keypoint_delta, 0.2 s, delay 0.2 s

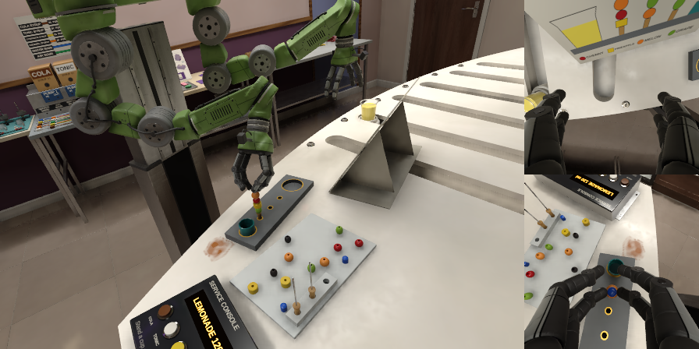R -92 451 675, -23 84 -49, -91 0 41, 17, tips 18 -17 147, 18 16 147, -18 15 146, -18 -14 146. L 257 354 1103, 0 100 0, -79 0 -62, 126, tips 18 74 147, 18 -74 147, -18 -74 147, -18 74 147. Base. Camera 595, -7 52 85, 99 14 0

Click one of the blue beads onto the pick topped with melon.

R500488500506504503498504507t500498500i500503500m500504500r500496500 L500500500 B500500500
